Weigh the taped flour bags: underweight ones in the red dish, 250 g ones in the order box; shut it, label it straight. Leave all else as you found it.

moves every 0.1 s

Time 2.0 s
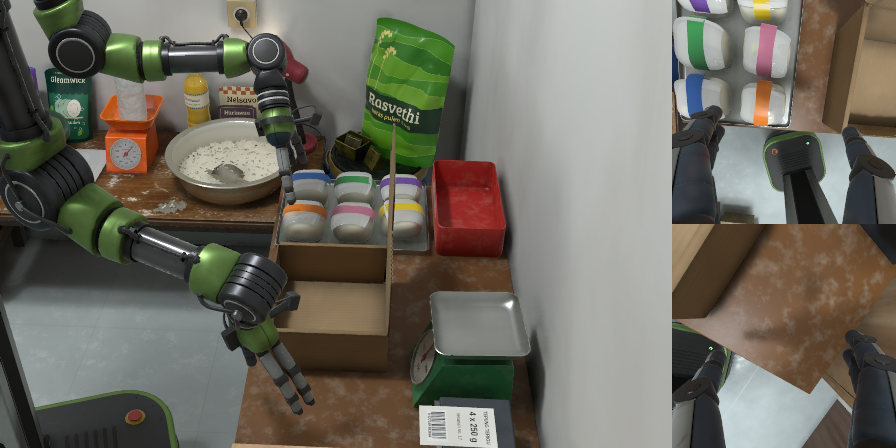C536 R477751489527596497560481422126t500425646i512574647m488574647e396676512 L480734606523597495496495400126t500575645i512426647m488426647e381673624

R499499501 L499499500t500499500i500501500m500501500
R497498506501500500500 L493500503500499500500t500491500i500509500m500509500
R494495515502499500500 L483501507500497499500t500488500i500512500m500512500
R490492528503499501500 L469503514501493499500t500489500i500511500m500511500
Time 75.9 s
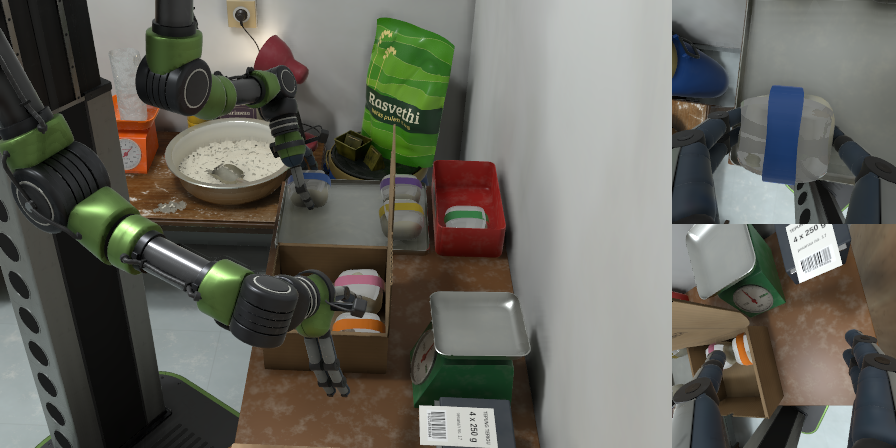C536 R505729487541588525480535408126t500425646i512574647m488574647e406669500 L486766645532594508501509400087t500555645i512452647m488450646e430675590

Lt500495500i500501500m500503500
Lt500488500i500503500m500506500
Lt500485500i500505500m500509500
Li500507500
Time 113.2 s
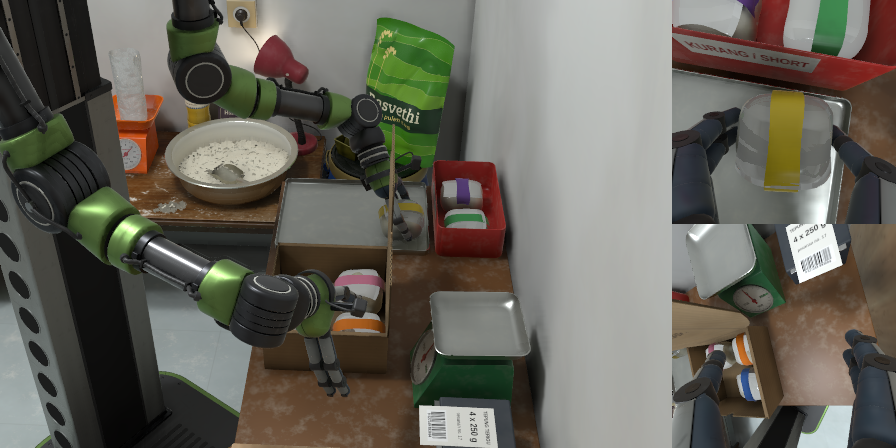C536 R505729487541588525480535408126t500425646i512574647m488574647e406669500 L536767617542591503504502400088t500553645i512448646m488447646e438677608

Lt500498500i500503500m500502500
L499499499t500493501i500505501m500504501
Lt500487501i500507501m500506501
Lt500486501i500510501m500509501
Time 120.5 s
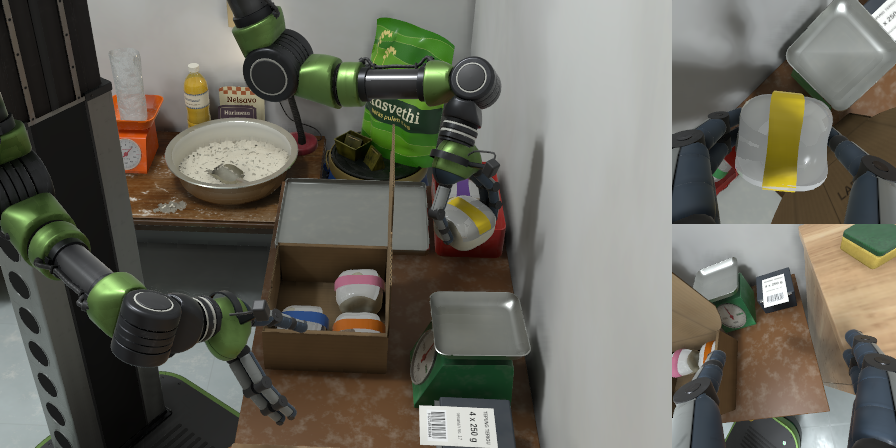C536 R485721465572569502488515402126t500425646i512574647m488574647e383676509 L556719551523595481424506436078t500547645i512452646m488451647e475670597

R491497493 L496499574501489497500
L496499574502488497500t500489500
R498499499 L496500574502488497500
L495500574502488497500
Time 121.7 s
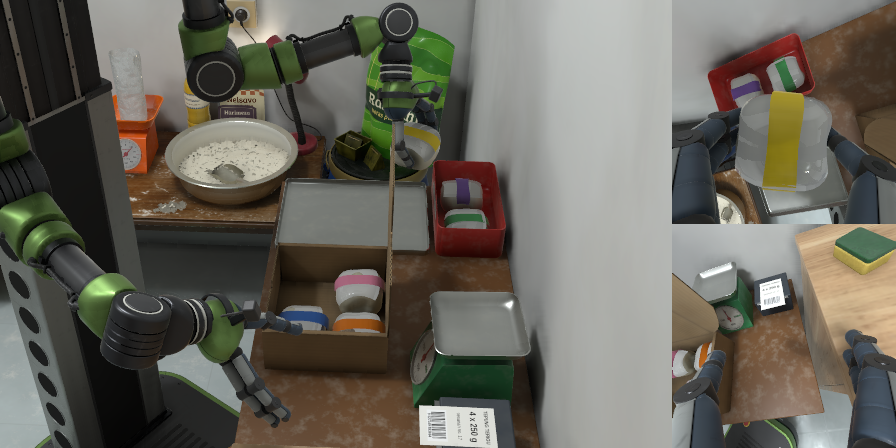C536 R483721464574567500488514402126t500425646i512574647m488574647e382676510 L537721614535594504457520412077t500546645i512452646m488451647e444677609

L429500503508489507500
L432499485508491510500
L438499468507492513500
L447499454506494515500
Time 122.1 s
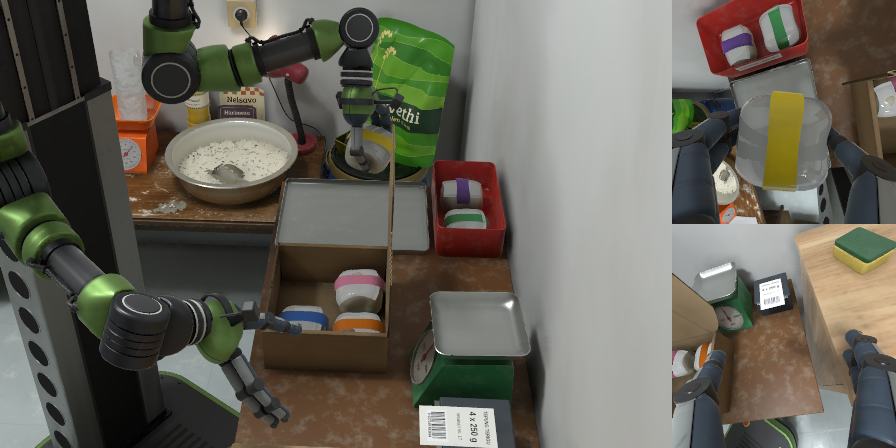C536 R483721464574567500488514402126t500425646i512574647m488574647e382676510 L516721609524596515465523409077t500546645i512453646m488451647e426676606

L454499445506495516500
L460501439505496514500
L464505437504495511500
L466511436501493504500
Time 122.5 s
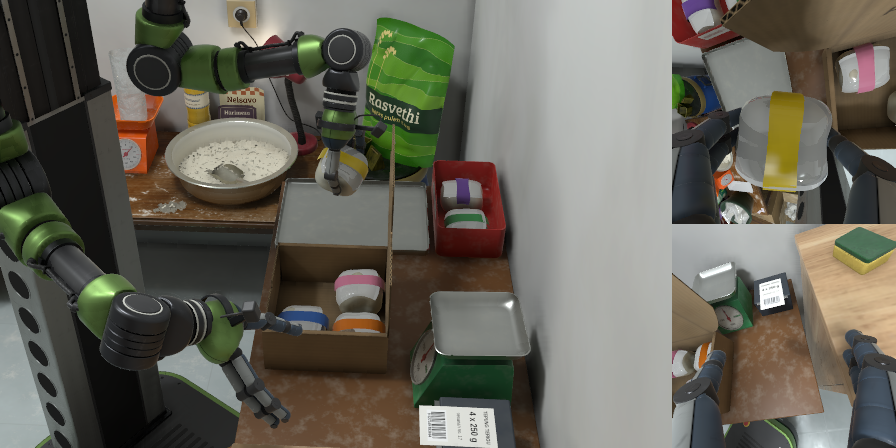C536 R483721464574567500488514402126t500425646i512574647m488574647e382676510 L503722590509597522466524409077t500546645i512453646m488452647e421675611

L467517436498491498500
L466523439495489491500
L467528443493488486500
L469535450491488482500
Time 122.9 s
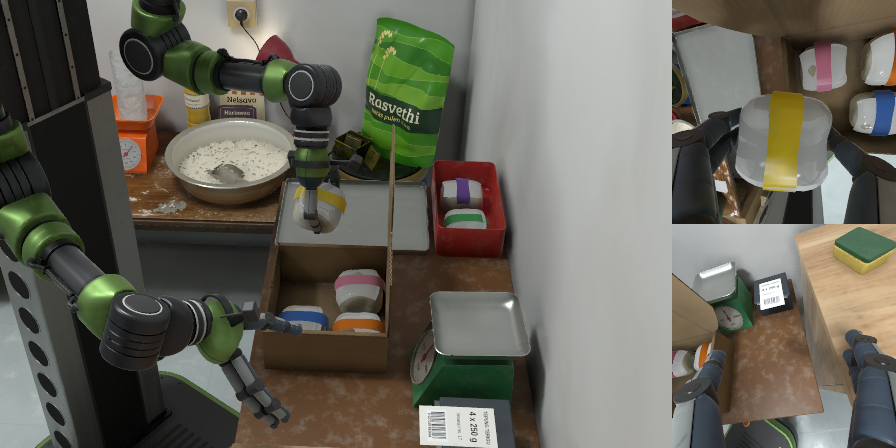C536 R483721464574567500488514402126t500425646i512574647m488574647e382676510 L493729570515597521480524405077t500546645i512453646m488452647e417673622

L472542456491488481500
L479549466491490482500
L487555476491492485500
L494555486493495489500
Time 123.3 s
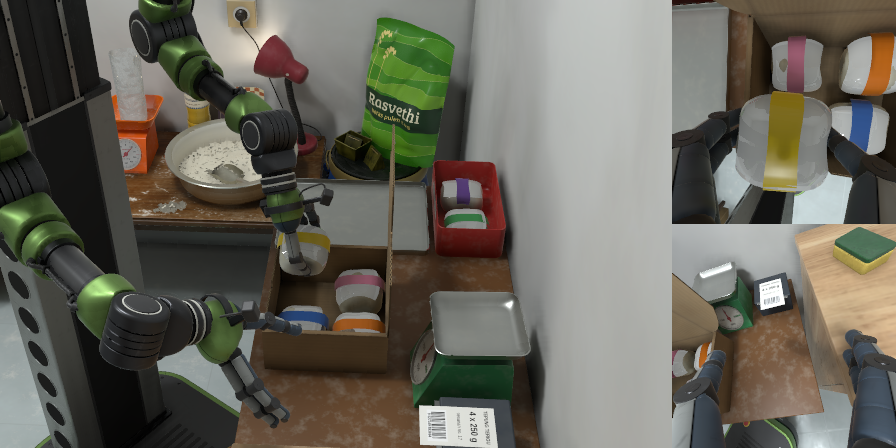C536 R483721464574567500488514402126t500425646i512574647m488574647e382676510 L488745559531594516495518402077t500546645i512453646m488452647e419671634

L499553493
L502545497
L502538499
L502532500
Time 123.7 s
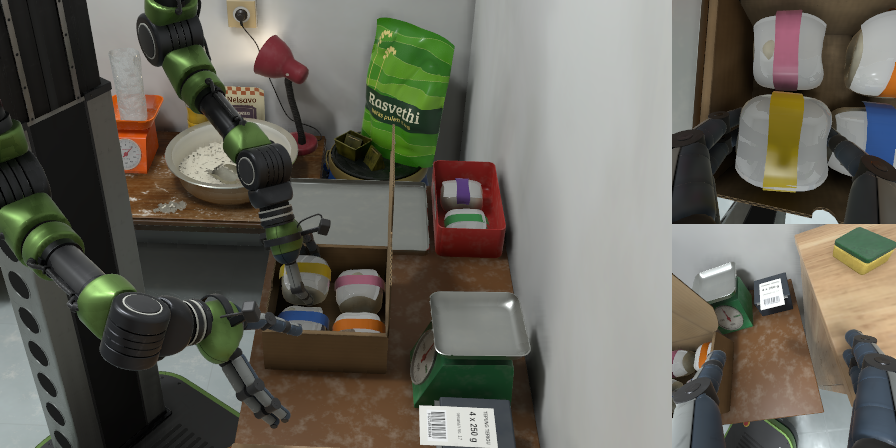C536 R483721464574567500488514402126t500425646i512574647m488574647e382676510 L488760558534593514497516401077t500546645i512453646m488452647e422672632

L501528501
L501521500
hold
hold
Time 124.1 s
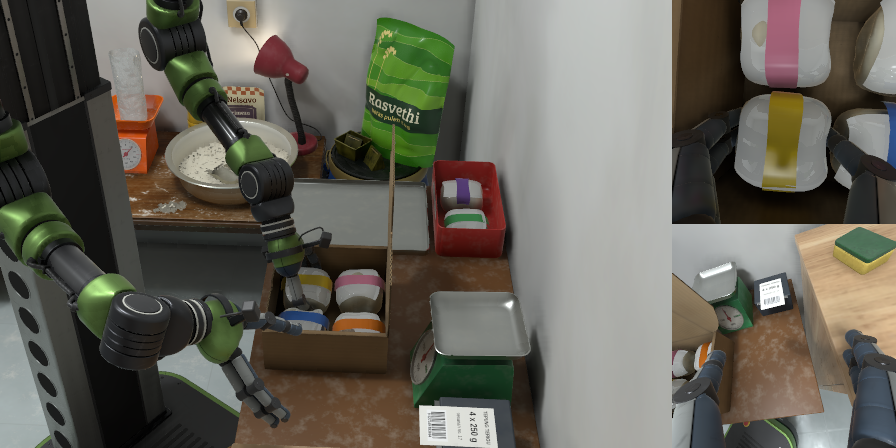C536 R483721464574567500488514402126t500425646i512574647m488574647e382676510 L489766558535593513497515401076t500545645i512453646m488452647e423673630

Lt500490500i500510500
hold
hold
L499499500500500500500m500510500
hold
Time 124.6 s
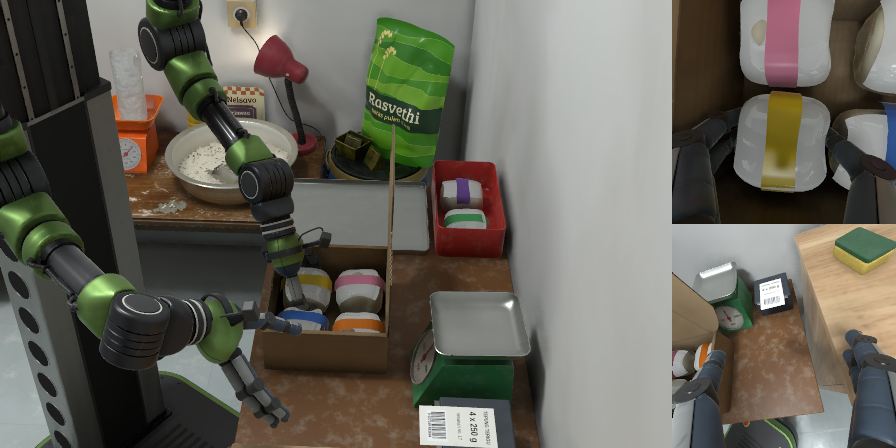C536 R483721464574567500488514402126t500425646i512574647m488574647e382676510 L489766558535593513497515401075t500544645i512452646m488451647e423673630

hold
hold
hold
R495498499498500497500t500507500i500493500m500493500 L500501501t500493500i500509500m500509500
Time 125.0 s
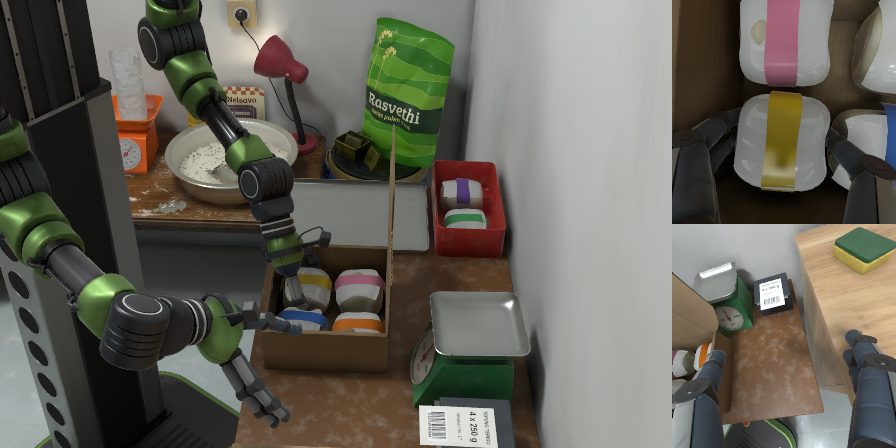C536 R483721464574567500488514402126t500425646i512574647m488574647e382676510 L489766558535593512497514401075t500544645i512452646m488451647e423673630

R491497496497500493500t500512500i500488500m500488500 L500501501502500500500t500499500i500503500m500504500
R485496493495500489500t500511500i500489500m500489500 Lt500508500i500496500m500497500
R482496492494500487500t500511499i500490499m500490499 Lt500511500i500494500m500495500
R483497492494500488500t500511500i500489500m500489500 Lt500511500i500494500m500496500
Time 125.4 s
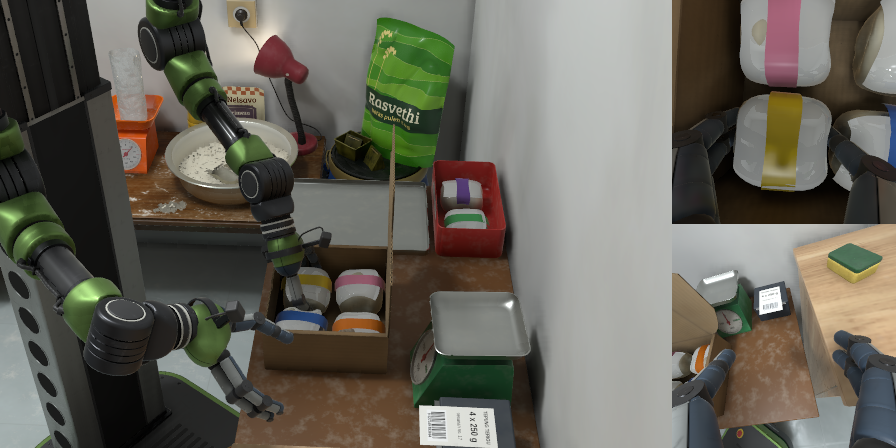C536 R480720462580560498489511401106t500438646i512561647m488561647e379677512 L489766558534593513497514401083t500548645i512449646m488448647e423673630

R487497494495500490500t500511500i500489500m500489500 L500499500t500511500m500496499
R492498496497500493500t500512500i500488500m500488500 L500490500t500510499i500498500m500496499
Rt500511500i500489500m500489500 L500478500t500508499i500498500m500496499
R498499500t500511500i500489500m500489500 L498462500t500506499
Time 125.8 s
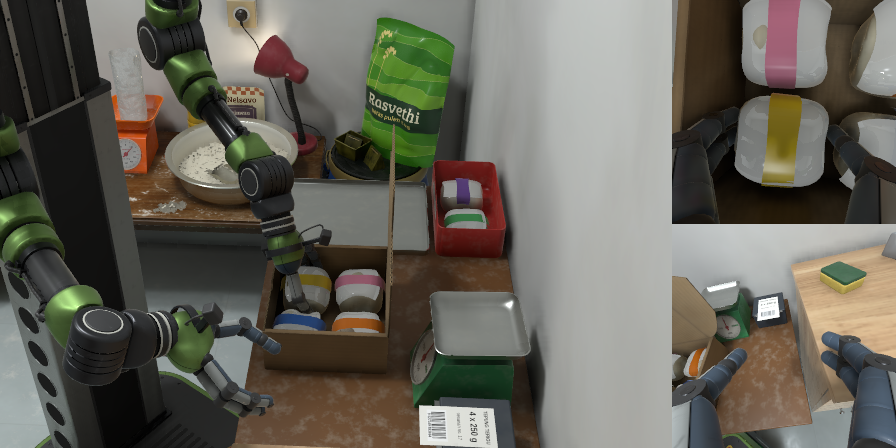C536 R477719460585552495490508401079t500452646i512547647m488547647e377677514 L489764558534593513497515401093t500556645i512446647m488447647e423673631

Rt500512500i500488500m500488500 L496449498501501499500i500499500m500496499
Rt500512500i500488500m500488500 L497444493503506496500
Rt500512500i500488500m500488500 L498447488505511493500m500499500
Rt500502500i500499500m500499500 L503457484507515491500t500497501m500501501
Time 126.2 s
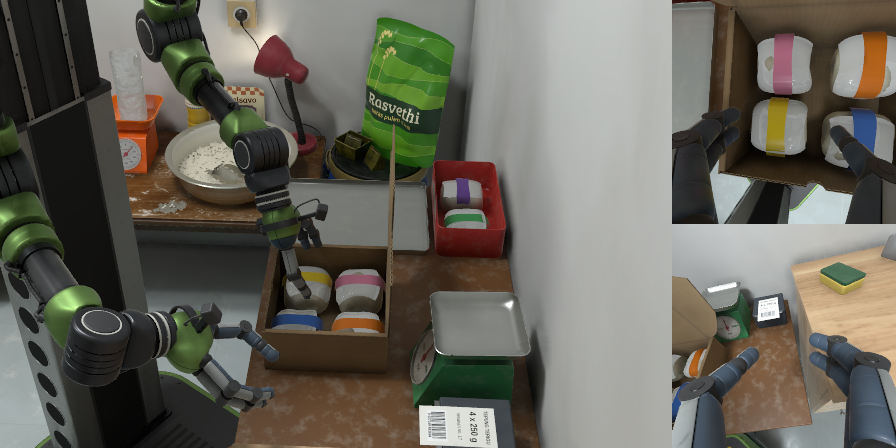C536 R477719460585552495490508401052t500465646i512534647m488534647e377677514 L488747556538591513492517402099t500560645i512445647m488443646e421671635

Rt500505499i500496499m500496499 L506467482508518490500t500496501m500502501
Rt500502500i500498500m500498500 L508474481509519489500t500496500
Rt500505499i500495499m500495499 L509478481509519489500t500497500
Rt500503500i500497500m500497500 L509479482509519489500
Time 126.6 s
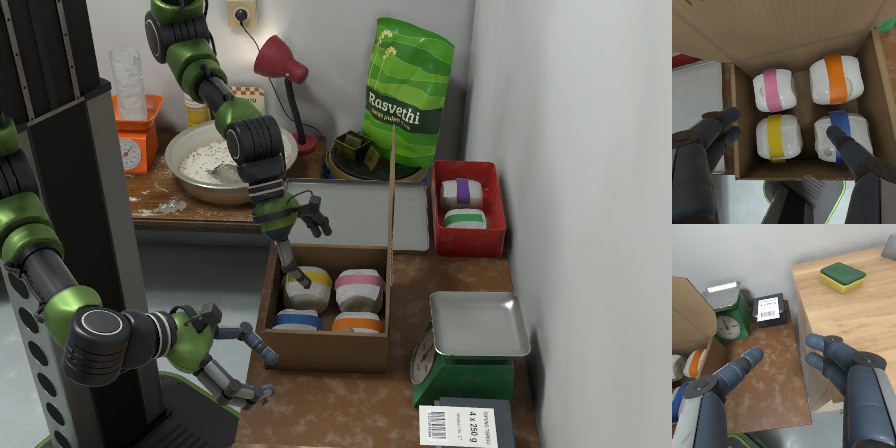C536 R477719460585552495490508401044t500469645i512531646m488531646e377677514 L491738550551585513476528407094t500556645i512445647m488445647e425672634

L509479482508519489500
Rt500505499i500496500m500496500 L509479482508520489500
Rt500501500i500499500m500499500 L509479482508520489500
Rt500504499i500497499m500497499 L509479482509519489500
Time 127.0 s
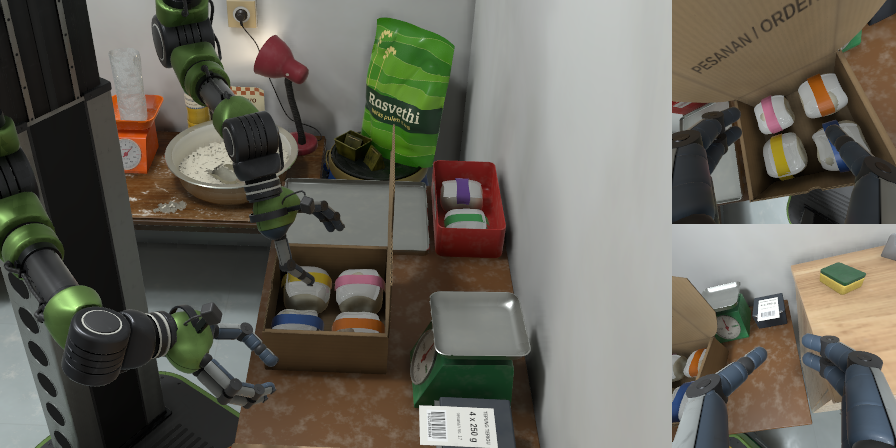C536 R477719460585552495490508401037t500473645i512527646m488527646e377677514 L494731544563577508461541418093t500556645i512445647m488445647e428673632

Rt500499500i500500501m500500501 L509479481509519489500
Rt500499501 L510479482509519489500
Rt500498501i500500501m500500501 L510479482508519489500
L509480483508519489500
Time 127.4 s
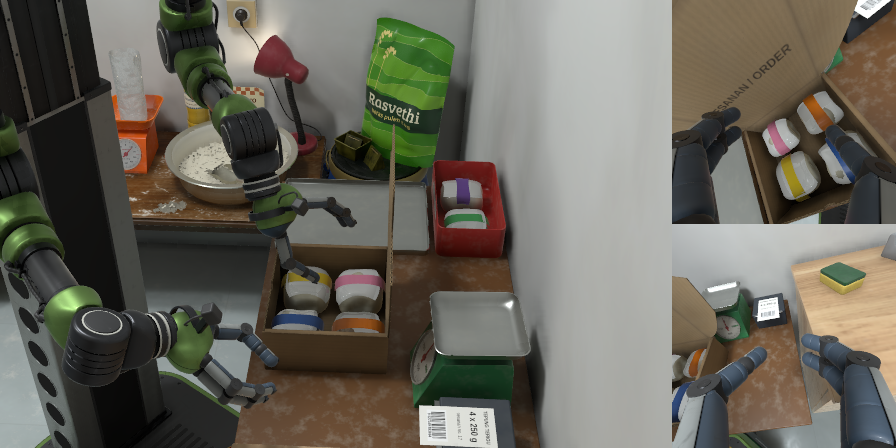C536 R477719460585552495490508401038t500472645i512527647m488527647e377677514 L498724538573568500450554432093t500556645i512445647m488445647e431675628

R499499501 L508481484507518490500
L506484487506515492500
L505488491505511494500
L503493495
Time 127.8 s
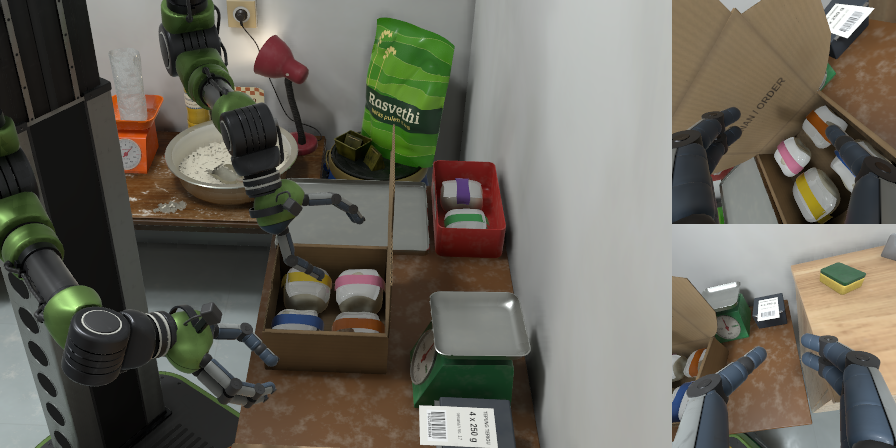C536 R477719460585552495490508401038t500472646i512527647m488527647e377677514 L501719533579561491445563446093t500556645i512445647m488445647e432675626

hold
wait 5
L500500502
hold
hold
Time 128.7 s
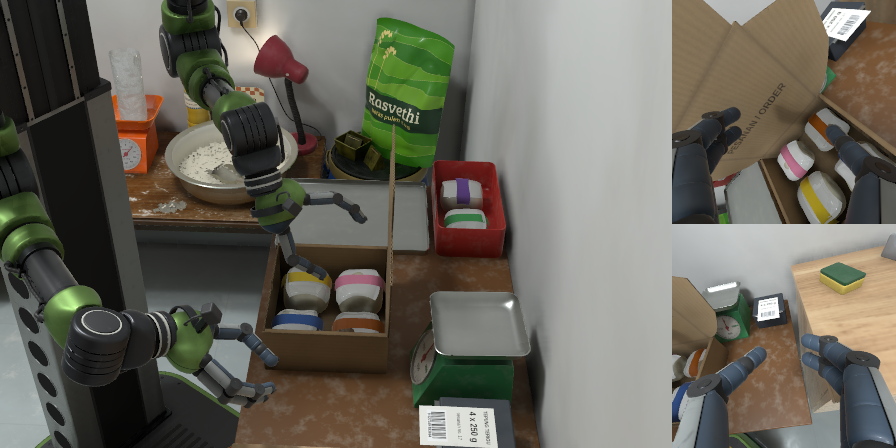C536 R477719460585552495490508401038t500472646i512527647m488527647e377677514 L501718532579560491445565448093t500556645i512445647m488445647e432675626

hold
B500500501
B499496507
B499490518
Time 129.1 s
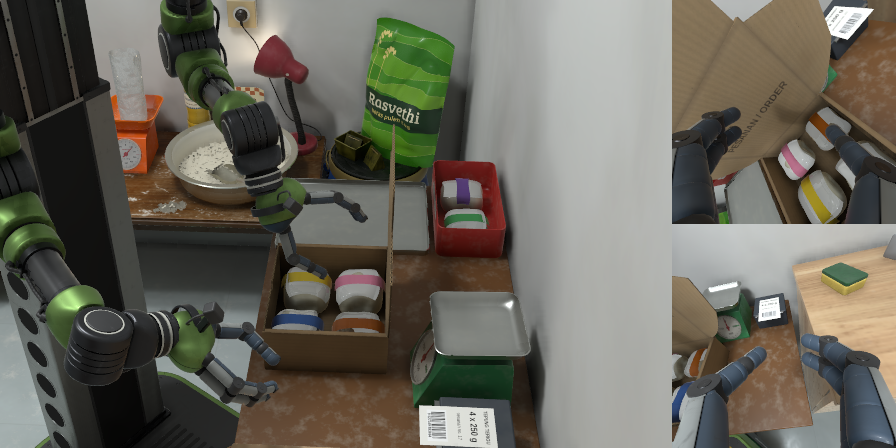C536 R478719461585552497491507401038t500472646i512527647m488527647e377677514 L501718533579560492445565447093t500556645i512445647m488445647e431675626

B498483531
B497476542
B497469553
B497464563
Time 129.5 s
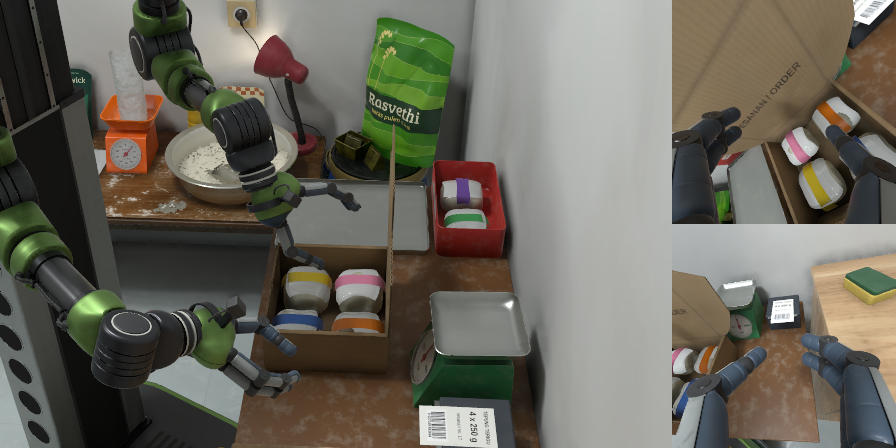C536 R485718466585552508505507400038t500472646i512527647m488527647e378677506 L499718541580560502453565440093t500556645i512445647m488445647e419675623

B497460571
B497458575
B497456578
B497456579
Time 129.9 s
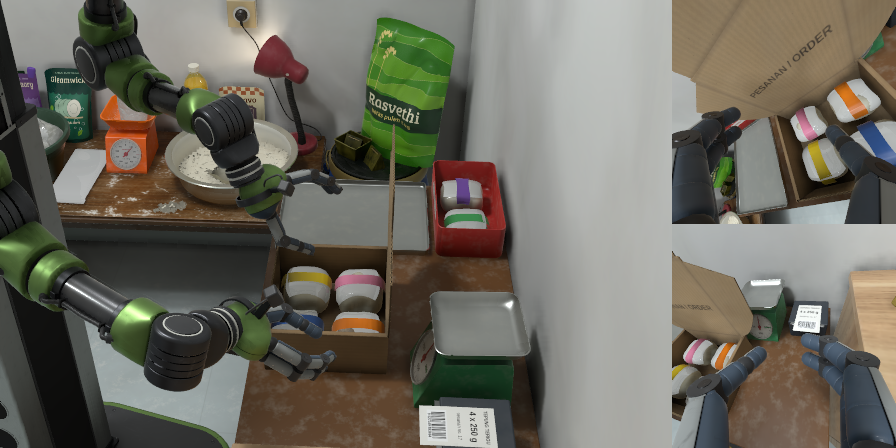C536 R496719475581552527527508404038t500472646i512527647m488527647e382677491 L492718551577560520467565431093t500556645i512445647m488445647e397675615

B497457577
B497459573
B496462567
B497467559
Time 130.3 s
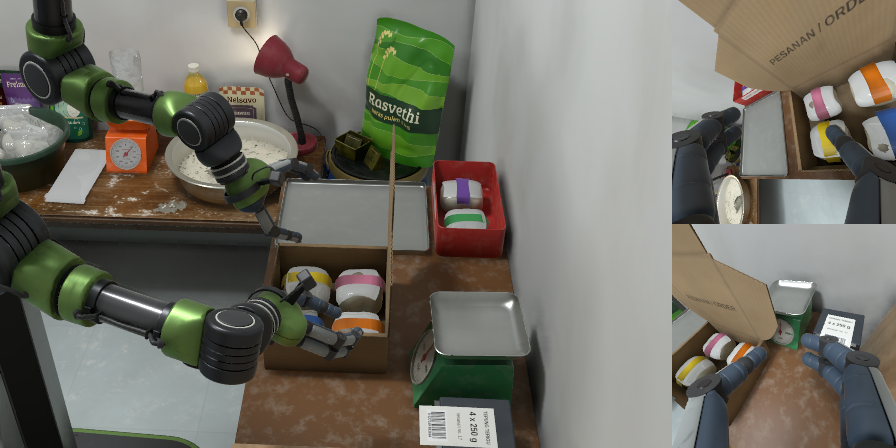C536 R503719486574552543546508412038t500472646i512527647m488527647e390677478 L485718560572560536482565426093t500556645i512445647m488445647e377675602

B497473548
B498479537
R500499502499500500500 B498486525
R499499502 B499494512
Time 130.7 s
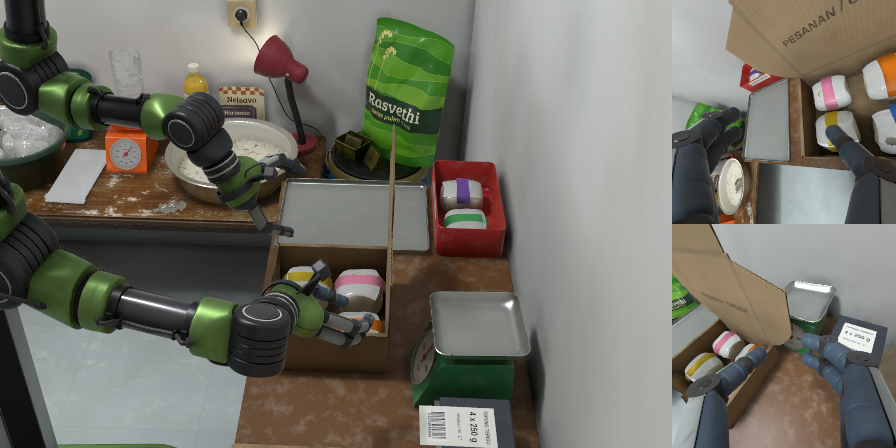C536 R507719492569552550555508417038t500472646i512527647m488527647e395677472 L480718563568560543490565425093t500556645i512445647m488445647e368675593

hold
hold
hold
hold
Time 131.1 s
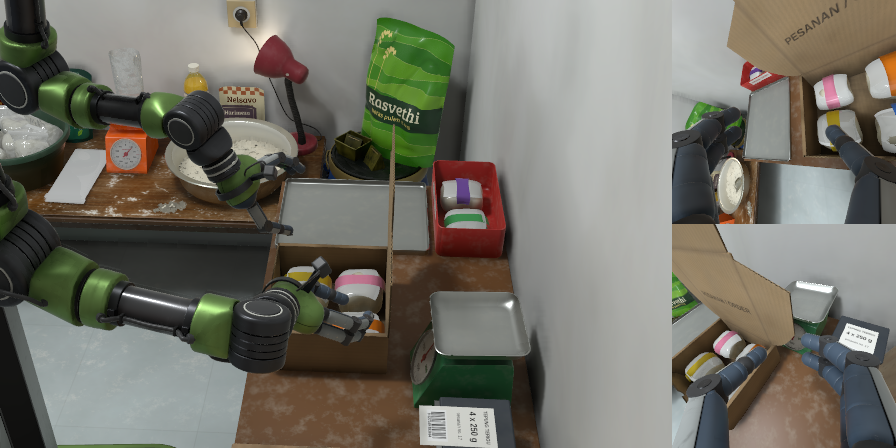C536 R506719493569552550555507417038t500472646i512527647m488527647e395677472 L480718564568560543490565425093t500556645i512445647m488445647e367675593

hold
R501498499501500497500 L503495498503503499500t500503500i500498500m500497500
R503497500502499493500 L507491497505507499500i500497500
R506495501503498488500 L513486496509513498500t500503500
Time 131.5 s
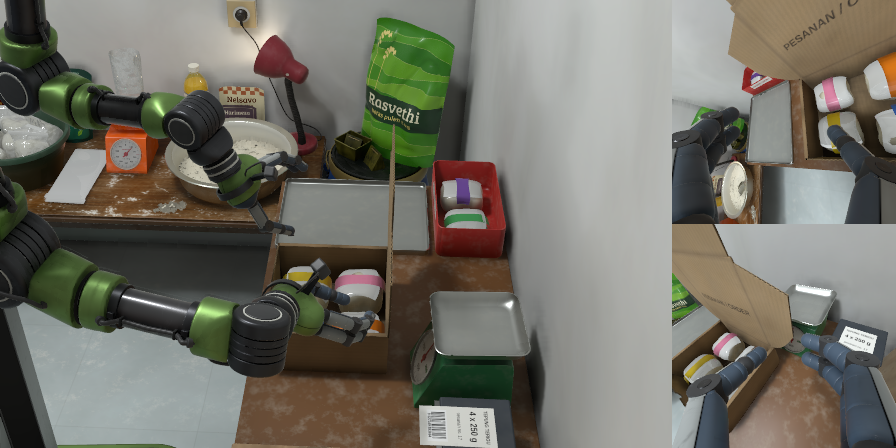C536 R507718492571549551555506417038t500472646i512527647m488527647e395677471 L482716563570558542487568427097t500558646i512443647m488443647e368675593

R508494501503498486500 L517482495511517497500
R508494501503498486500 L520479494513519497500
R506495500503499489500 L521477493514520497500
R503497500 L521477493515520497500
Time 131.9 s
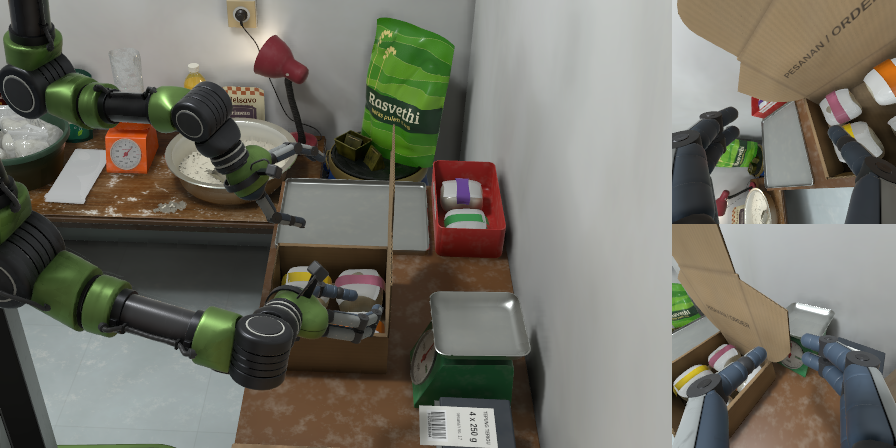C536 R510716492576536554558501418038t500472646i512527647m488527647e396677471 L489710561580550534475578442099t500559646i512442647m488443647e371676591

R501498500501500496500 L522476493515521496500
R500499500 L522476493515521496500
L522476494514521496500
L522476494514521497500
